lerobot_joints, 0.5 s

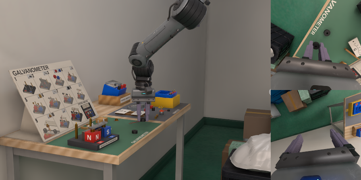R joints -30 108 15 103 -70 11 112, 392 -526 428, 0 0 -100, 0 100 0, 94. L joints -12 48 -26 91 -48 -42 21, 253 373 54, 0 0 -100, 85 52 0, 23. Torso joints 728. Base. Camera -483 1720 452, 49 -85 -18, -87 -50 1
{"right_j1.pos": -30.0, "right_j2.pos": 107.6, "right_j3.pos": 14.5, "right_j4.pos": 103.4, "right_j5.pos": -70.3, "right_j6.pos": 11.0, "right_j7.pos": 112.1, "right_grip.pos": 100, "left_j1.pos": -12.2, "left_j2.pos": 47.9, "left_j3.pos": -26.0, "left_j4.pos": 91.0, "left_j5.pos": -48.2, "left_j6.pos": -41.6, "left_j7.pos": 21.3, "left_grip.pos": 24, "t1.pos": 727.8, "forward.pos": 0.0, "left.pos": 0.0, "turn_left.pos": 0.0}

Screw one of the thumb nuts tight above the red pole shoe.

{"right_j1.pos": -30.0, "right_j2.pos": 107.6, "right_j3.pos": 14.5, "right_j4.pos": 103.4, "right_j5.pos": -70.3, "right_j6.pos": 10.9, "right_j7.pos": 112.2, "right_grip.pos": 100, "left_j1.pos": -15.9, "left_j2.pos": 50.9, "left_j3.pos": -7.5, "left_j4.pos": 85.9, "left_j5.pos": -59.4, "left_j6.pos": -35.4, "left_j7.pos": 53.4, "left_grip.pos": 0, "t1.pos": 727.8, "forward.pos": 0.1, "left.pos": 0.1, "turn_left.pos": 0.0}
